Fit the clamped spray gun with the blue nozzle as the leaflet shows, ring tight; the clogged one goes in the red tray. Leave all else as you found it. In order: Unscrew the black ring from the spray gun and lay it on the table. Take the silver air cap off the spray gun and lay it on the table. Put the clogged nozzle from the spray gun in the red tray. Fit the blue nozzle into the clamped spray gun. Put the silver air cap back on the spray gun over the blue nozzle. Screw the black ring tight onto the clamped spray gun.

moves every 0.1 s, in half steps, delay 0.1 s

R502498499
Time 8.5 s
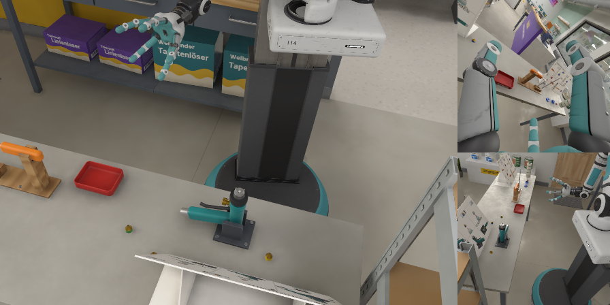C547 R451667497446520418419512557158t500410647i585472647m553573647r447573647l415472647e512556542

B502495500
B506483500
B511468500
B514458500
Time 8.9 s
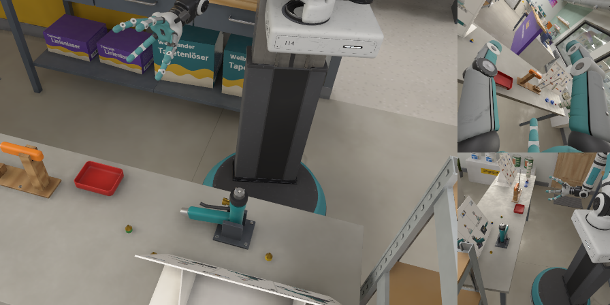C547 R445666495446520418419511557158t500410647i585472647m553573647r447573647l415472647e505556540

B514456500
B512463500
B508477500
hold
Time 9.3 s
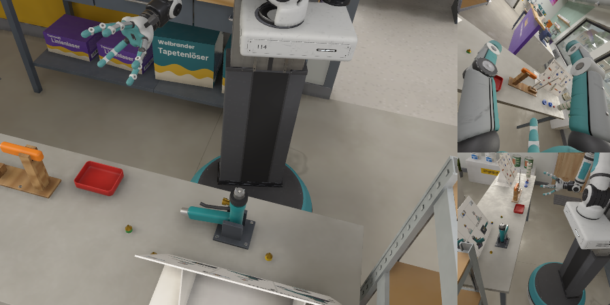C547 R427667489446521418419512557158t500410647i585472647m553573647r447573647l415472647e489556535

hold
hold
hold
hold
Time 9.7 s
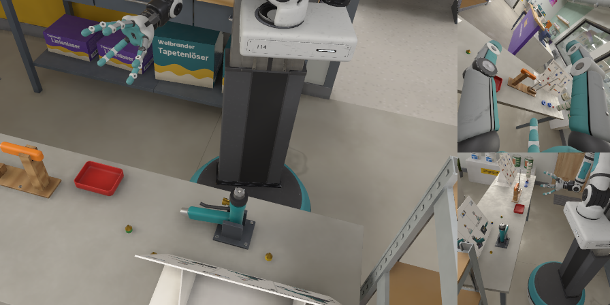C547 R429666490446520418419512557158t500410647i585472647m553573647r447573647l415472647e489556535

hold
hold
hold
hold
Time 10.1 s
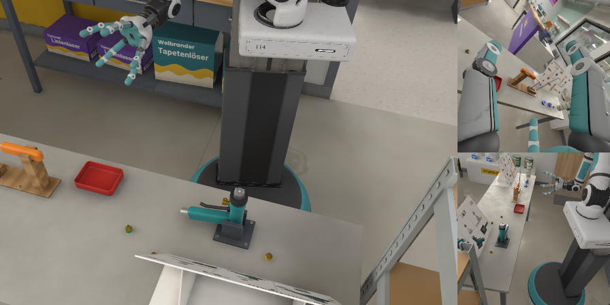C547 R428667489446520418419512557158t500410647i585472647m553573647r447573647l415472647e489556535

Ri503499499l497499499
Ri512496494l488496494
Ri519494489l481494489
Ri516495490l484495490
Ri513496491l487496491
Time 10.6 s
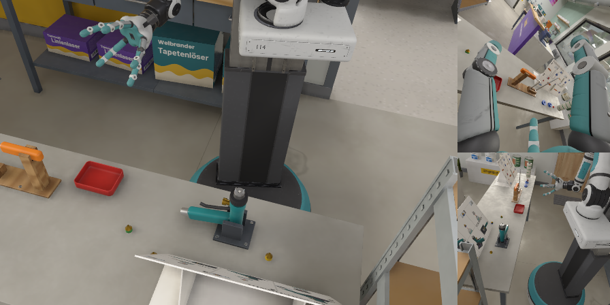C547 R428667489446520418419512557158t500410647i596469642m553573647r447573647l404469642e489556535

Ri510497492l490497492
Ri508497493l492497493
hold
Rt500501500m499499500r501499500
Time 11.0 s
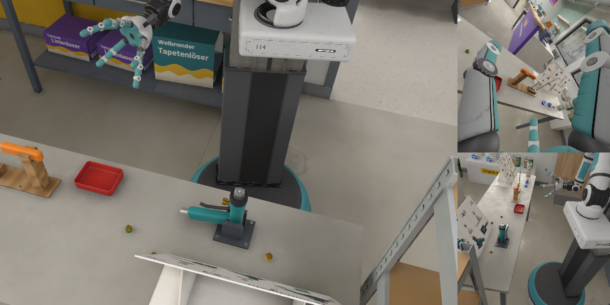C547 R428667490446520418419512557158t500410647i611464630m553573647r447573647l389464630e489556535

R508500485496494490500t500504500i501500499m497496500r503496500l499500499
R516500467493488477500t500508500m496494500r504494500
R526498448491482465500t500510500m495493500r505493500
R536498434492476457500t500510500m494492500r506492500
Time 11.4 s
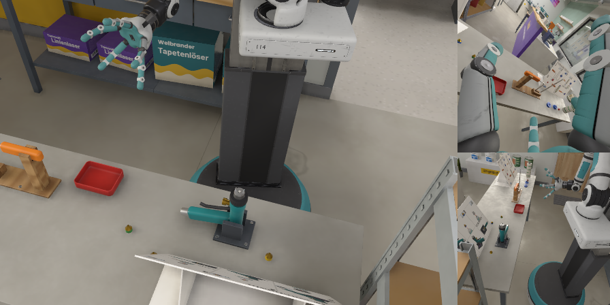C547 R430667486451522416418520553154t500415647i612463629m550568647r450569647l388463629e490555534

R542500429493474453500t500508500m494492500r506492500
R543498428498476452500t500506500m494491500r506491500
R547500430503476452500t500505500m494491500r506491500
R550500433508476451500t500506500m494491500r506491500
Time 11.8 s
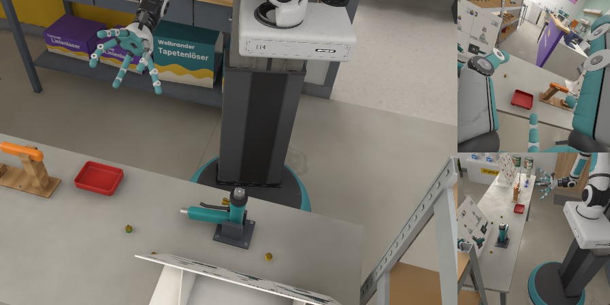C547 R439667471476531408422550537130t500426647i613463629m543559647r457559647l387463629e492553527

R554502437513478451500t500507500m493491500r507491500
R557502437519480452500t500507500m493491500r507491500
R559504440526482454500t500508500m493491500r507491500
R561506442530484455500t500508500m493491500r507491500
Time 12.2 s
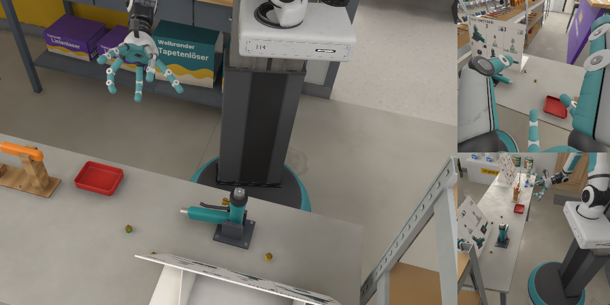C547 R453668455509545411442575533103t500435647i613463629m534546647r466546647l387463629e496550516

R563506445536486459500t500508500m493491500r507491500
R565508446542488460500t500508500m493491500r507491500
R566510448549492465500t500509500m497495500r503495500
R567514449553496470500t500510500m497495500r503495500
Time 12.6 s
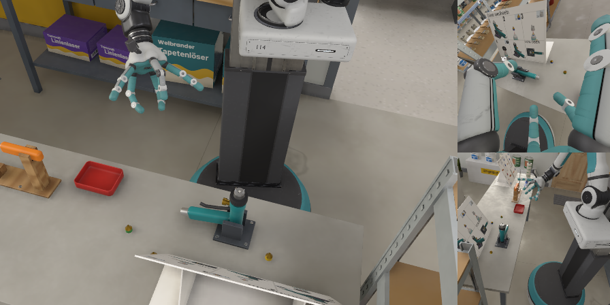C547 R466670445531560426460578547082t500444647i613463629m527537647r473537647l387463629e500548509

R565514449555502478500t500510500m498496500r502496500
R563516451559506486500t500507500
R562516449559510494500t500506500
R560518448555512502500t500503499m498498499r502498499
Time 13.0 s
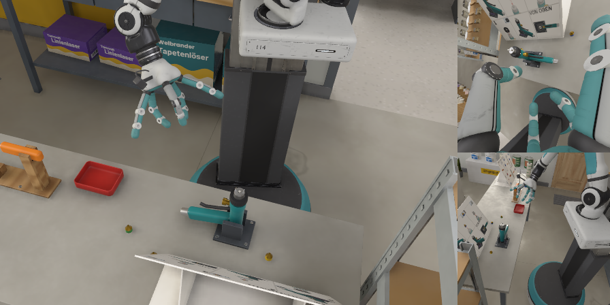C547 R482675434543581460474553580065t500457647i613463629m524532647r476532647l387463629e510547496

R561520445550514509500t500503500m500501500r500501500
R561520442546518516500t500502500m500501500r500501500
R562518441537518521500m500501500r500501500
R562516441528518526500
